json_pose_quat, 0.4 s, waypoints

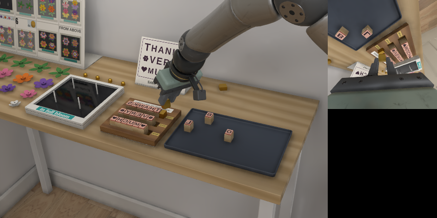R 672 -160 88, 46 -19 -87, 49 87 7, 21. Base. Camera 204 720 705, 40 -74 -55, -89 -45 -4
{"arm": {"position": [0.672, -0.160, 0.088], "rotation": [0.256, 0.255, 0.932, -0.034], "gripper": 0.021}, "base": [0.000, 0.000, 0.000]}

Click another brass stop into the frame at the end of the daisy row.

{"arm": {"position": [0.679, -0.134, 0.088], "rotation": [0.367, 0.040, 0.929, -0.006], "gripper": 0.000}}
